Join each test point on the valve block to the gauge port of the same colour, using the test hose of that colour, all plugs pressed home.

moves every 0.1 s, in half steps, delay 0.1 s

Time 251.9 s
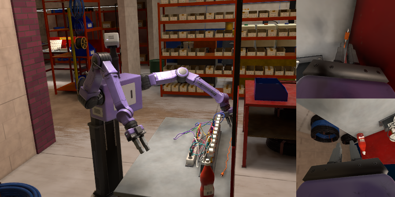C517 R488677585546573449574500567027e432571655 L641714743534593488588464469013e557624785

L510530493
L506528496
L502526500
L502528500
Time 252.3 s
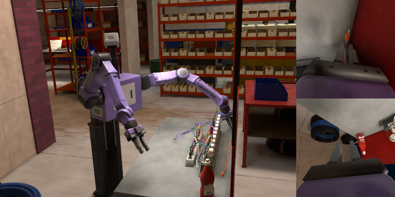C517 R488677585546573449574500567027e432571655 L642718742537592488588461472013e557626783

R502500500 L502520500
hold
L500512500500500500487
hold
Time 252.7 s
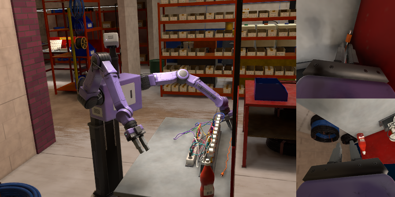C517 R487677585546573449574500567027e432571655 L642720742537592488588461472006e557627782

hold
hold
hold
hold
L492506507e499504516
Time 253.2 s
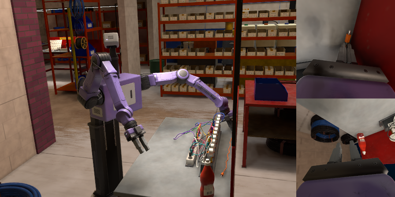C517 R487677585546573449574500567027e432571655 L642720742538592488587461472005e557627782

L481502513
L466502526503506508500
L453502541505510514500
L453500553507516518500
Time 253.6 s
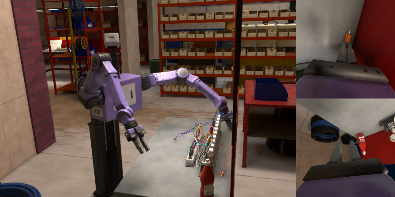C517 R488677585546573449574500567027e431571655 L638720745535593488588463469005e556626787

L464500560507516518500
L476500564507518520500
L486500567507518520500
L490500567509518517500
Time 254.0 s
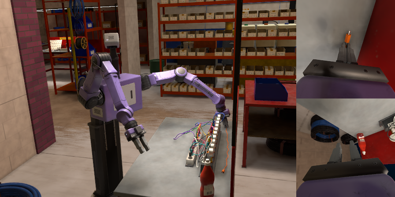C517 R488677585546573449574500567027e431571655 L633720756524596489588474459005e554626795

L494498563509518517500
L495500550509516515500
L496500536507514514522
L499500518505510510500
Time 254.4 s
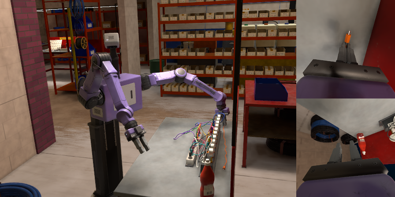C517 R488677585546573449574500567027e431571655 L632720765514599492585484450010e554628796

hold
L500498502
hold
L500496500
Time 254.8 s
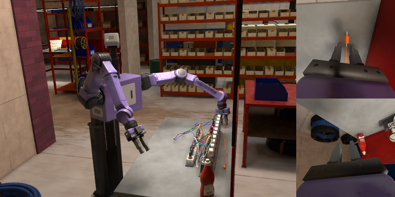C517 R488677585546573449574500567027e431571655 L632720766511599493584486448027e554629795

L500494500502500500500
L500490502510498495500
L500486504522498493500
L503482508531498488500
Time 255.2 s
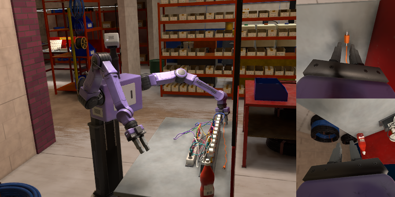C517 R488677585546573449574500567027e431571655 L632718766513599497584487448027e554627794

L505480510537498486500
L505480512541498483500
L507480512543498483500e508476463
L509482515543496483500
